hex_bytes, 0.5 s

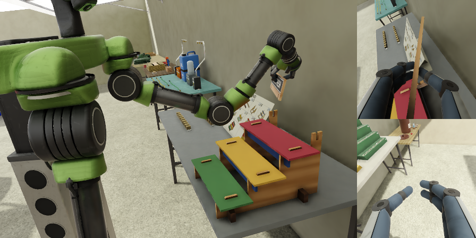R -79 421 33, 38 57 -72, -88 0 -47, 14, tips 0 -16 146, 12 15 147, -12 15 147. L 425 271 1114, -6 68 73, 93 30 -20, 2, tips 0 10 144, 12 -10 146, -12 -9 146. Base. Camera 692, -4 35 94, 99 12 0

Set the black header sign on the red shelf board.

8007FF7FE800800800E34800800800800800800800800800801800802800800800FFF80080080080080080080080080088B3D2772
